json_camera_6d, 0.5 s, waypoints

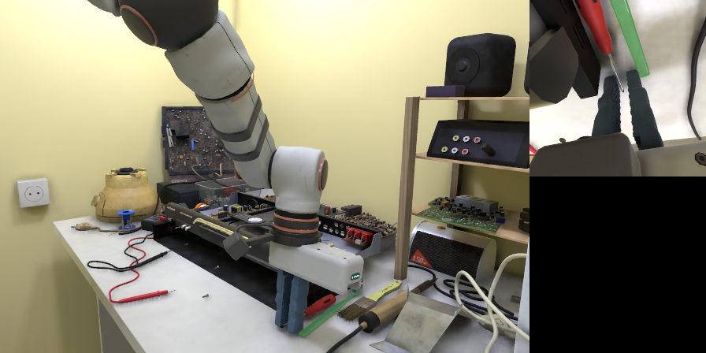R 31 200 561, -9 99 11, 69 14 -71, 12. Camera 1070, 0 -98 -19
{"arm": {"position": [0.031, 0.200, 0.561], "rotation": [0.720, -0.017, 0.694, 0.688, 0.142, -0.711], "gripper": 0.012}}

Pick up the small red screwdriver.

{"arm": {"position": [0.028, 0.201, 0.558], "rotation": [0.721, -0.012, 0.693, 0.688, 0.139, -0.713], "gripper": 0.000}}
